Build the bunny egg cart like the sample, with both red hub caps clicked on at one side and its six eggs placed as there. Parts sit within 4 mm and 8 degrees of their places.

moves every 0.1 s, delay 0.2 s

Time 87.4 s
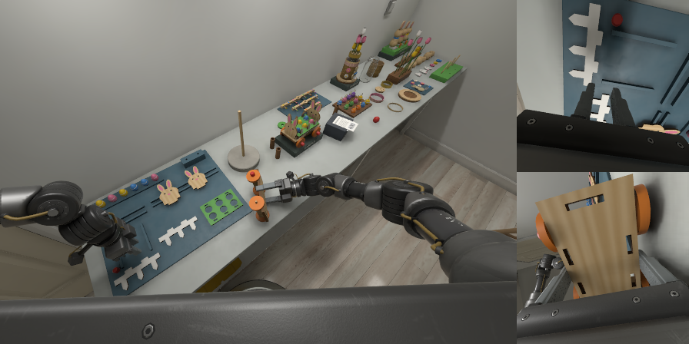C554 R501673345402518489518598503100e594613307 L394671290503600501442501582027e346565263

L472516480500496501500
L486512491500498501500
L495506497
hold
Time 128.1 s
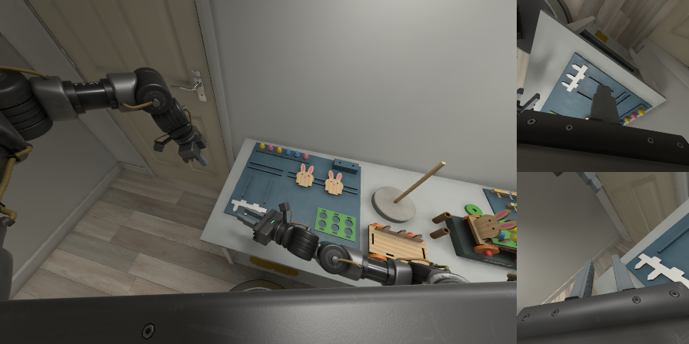C554 R478652315412521542547534582030e601636268 L453638357521598503488500599000e393551319

R449493455513463487500e461474569
R463501456515464484500e461467567
R478510462516467482500e462462562
R491517469517468479500e461456558
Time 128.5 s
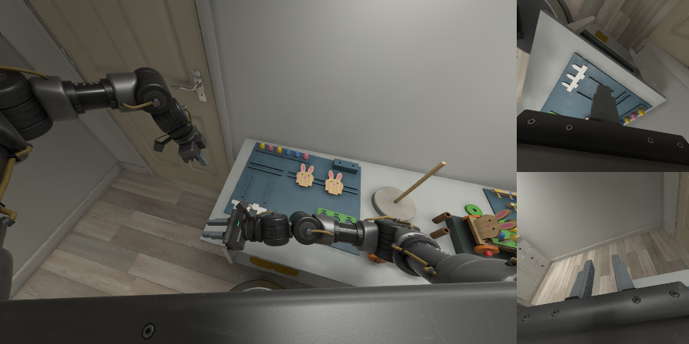C554 R457648298405533501506514599030e586628294 L453638357521598503488500599000e393551319

R503523479518470477500e462452553
R514526491520472475500e461449547
R521531502523473474500e459448541
R527532514526474474500e457448534
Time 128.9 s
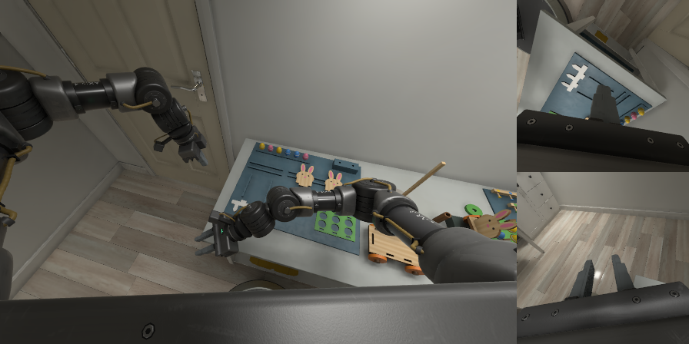C554 R456656289424561478468494594030e571611314 L453638357521598503488500599000e393551319

R531531525528474473500e455448527
R534526536528474473500e454450520
R535519545528475473500e455451515
R535511550526478475500e458453510
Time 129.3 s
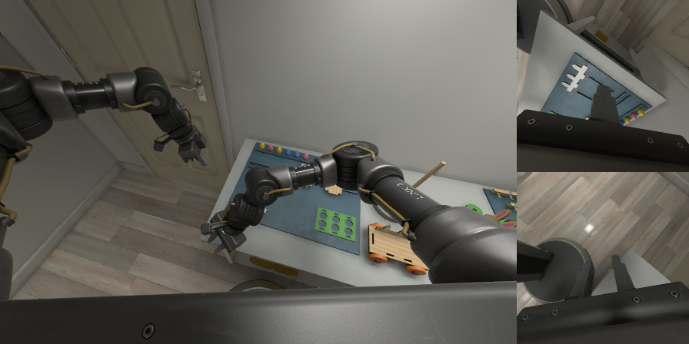C554 R467668297457589484433481572030e555591325 L453638357521598503488500599000e393551319

R533502552524481476500e461458505
R530494551522484478500e465463501
R527489548519486480500
R523486542516489483500
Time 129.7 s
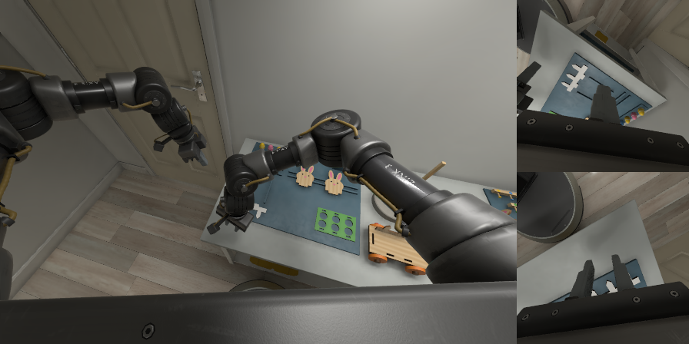C554 R480669317489599508412486545030e541575328 L453638357521598503488500599000e393551319

R518485535513492486500
R513486527511494489500
R509489519508496492500
R506493512505497495500
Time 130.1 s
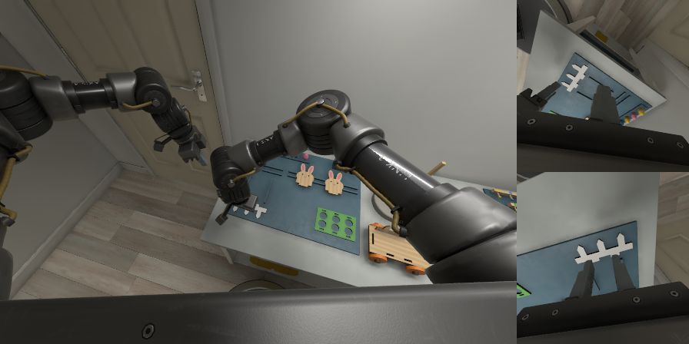C554 R487664332506596526405497532030e533566327 L453638357521598503488500599000e393551319

hold
hold
hold
hold
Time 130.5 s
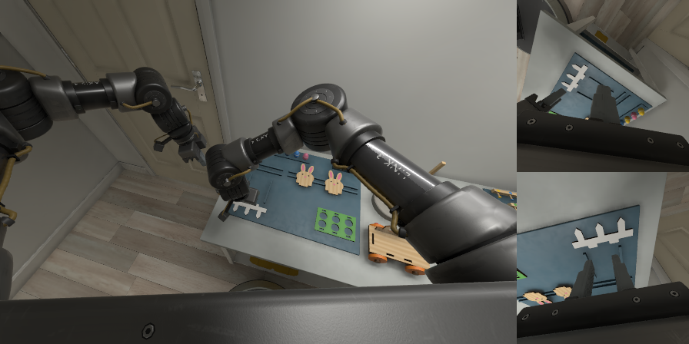C554 R489662335509595531404500530030e531564327 L453638357521598503488500599000e393551319

hold
hold
R500500499
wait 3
R500517500500500500508
R500533500
R501541500
R500534500
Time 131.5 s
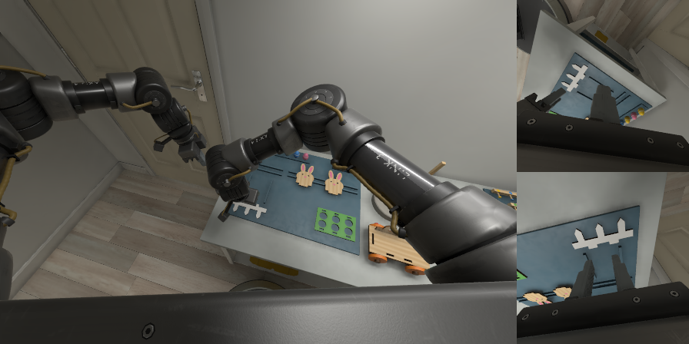C554 R489666335509595530405500530034e530568326 L453638358521598503488500599000e393551320

R500521500
hold
hold
hold
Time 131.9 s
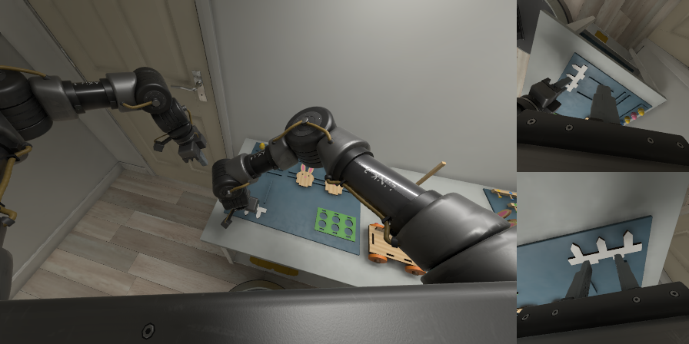C554 R489677335509595530405500530038e530575324 L453638357521598503488500599000e393551319

hold
hold
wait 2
R500511500502500499500
R499521500503500499500e495521492
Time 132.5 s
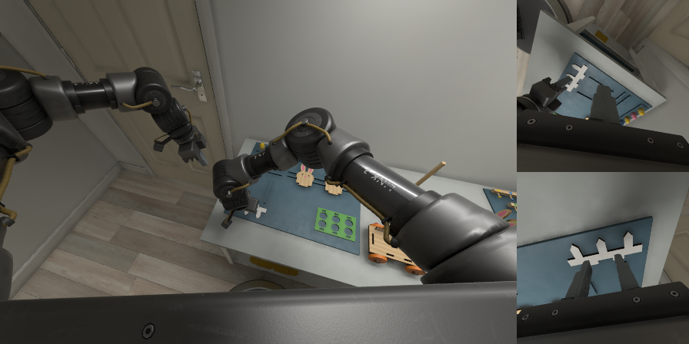C554 R489677335509595530404500530038e530575324 L453638357521598503488500599000e393551319

R499527500e498529490
R500523500e500525492
R501514500
R501505500500500500500
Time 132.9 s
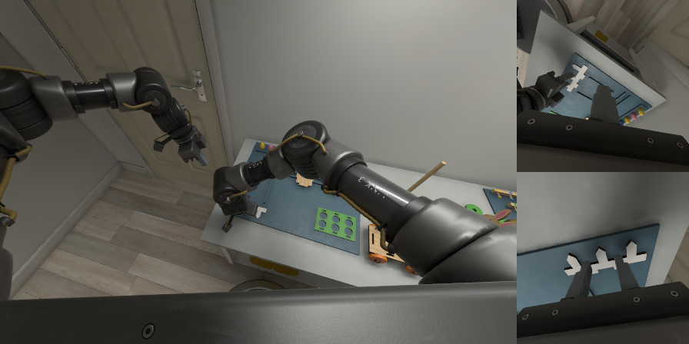C554 R489686335510594533405500530038e529583321 L453638357521598503488500599000e393551319

hold
hold
hold
R500500500500500500462
hold
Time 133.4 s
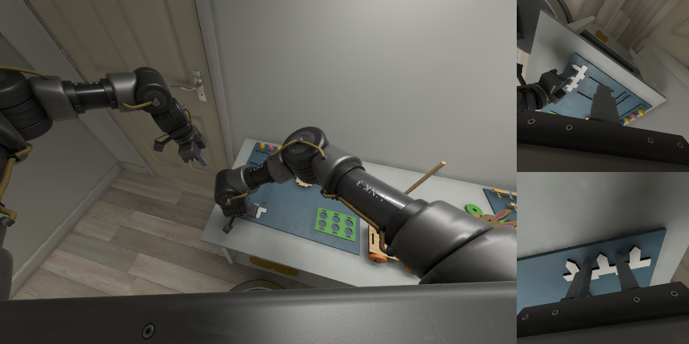C554 R489687335510594533405500530038e529584321 L453638357521598503488500599000e393551319

hold
hold
hold
hold
